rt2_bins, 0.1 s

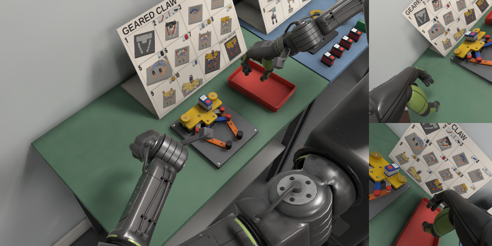R 401 -193 90, -1 0 -100, 99 15 -1, 34, tips 15 22 124, 23 71 125, 6 72 125, -10 40 66, -21 39 59. L 379 229 112, -2 -1 -100, -97 26 1, 47, tips 15 -16 124, 24 -78 126, 6 -77 125, -10 -40 66, -22 -39 59. Base. Camera 16 492 915, 40 -40 -82, -70 -71 0

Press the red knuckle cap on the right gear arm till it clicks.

0 129 119 128 128 128 135 163 128 128 128 128 128 128 128 128 128 128 128 128 128 128 128 128 128 128 128 128 128 131 128 128 128 128 128 128 128 128 128 128 128 128 128 128 128 128 128 128
